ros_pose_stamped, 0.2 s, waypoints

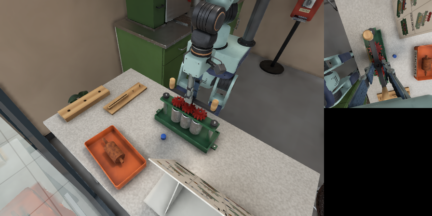R 400 98 215, 1 1 -100, 100 -3 1, 28. Base. Camera 857 280 671, -55 -38 -75, -60 80 2
pose: {position: {x: 0.4004, y: 0.0981, z: 0.2147}, orientation: {x: 0.716, y: 0.698, z: 0.005, w: 0.001}}
gripper: {position: 0.0284}
base: {forward: 0.0000, left: 0.0000, turn_left: 0.000}

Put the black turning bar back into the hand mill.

pose: {position: {x: 0.4004, y: 0.0981, z: 0.2036}, orientation: {x: 0.716, y: 0.698, z: 0.005, w: 0.001}}
gripper: {position: 0.0000}
